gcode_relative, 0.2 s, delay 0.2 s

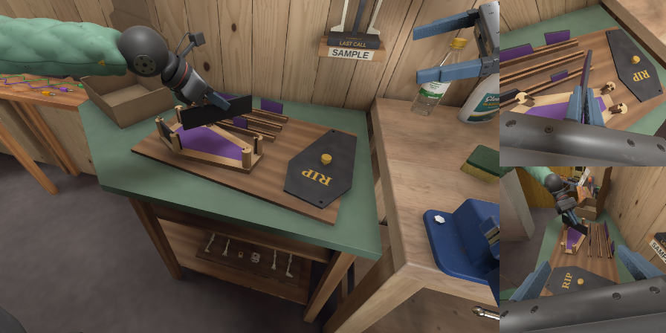R 614 -185 261, 20 90 -38, 96 -9 28, 110. L 657 193 100, 45 -56 -70, -78 -63 0, 7. Camera 140 17 398, 71 15 -69, 20 -98 0

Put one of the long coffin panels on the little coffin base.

T2 G91 G1 X-11.4 Y2.4 Z0.0 A0.0 B0.0 C-8.3 S0.5
